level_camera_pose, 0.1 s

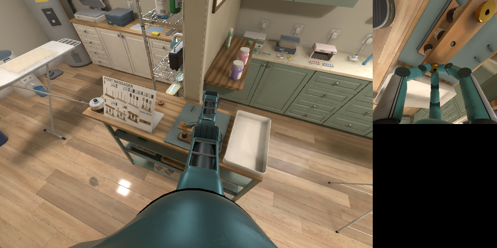R 109 719 505, 7 97 22, 25 -23 94, 13, tips 0 -18 152, 13 7 151, -10 6 151. Base. Camera 888, 0 79 61, 100 0 0
R527680376507597522525477594013t500500500i500500500m500500500 B500500500

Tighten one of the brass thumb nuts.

R526681377517597515571478566000t500524487i474485481m524486482
